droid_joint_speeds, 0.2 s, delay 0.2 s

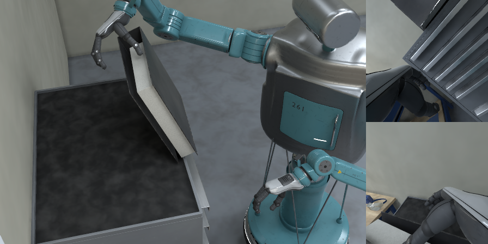R joints 122 73 -60 83 84 -92 73, 525 -465 1270, 42 57 -71, 70 -70 -15, 92, tips 26 -21 119, 21 86 126, 4 86 126. L joints 24 20 -51 126 -2 -62 24, 439 -9 821, 36 -19 -92, -72 56 -40, 47, tips 15 -16 124, 21 -78 126, 4 -78 125. Torso joints 243. Camera 1339 297 2011, -62 -42 -67, -54 84 -3

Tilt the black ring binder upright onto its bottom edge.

[-0.45, -0.02, 0.44, -0.05, -0.02, -0.04, 0.03, 0.24, 0.021, 0.037, 0.003, 0.000, 0.000, 0.000, 0.000, 0.000, 0.000, -0.05, 0.02, -0.01, -0.08, -0.02, 0.12, 0.02, 0.50, 0.000, 0.000, 0.000, 0.000, 0.000, 0.000, 0.000, 0.000, 0.000, 0.029]
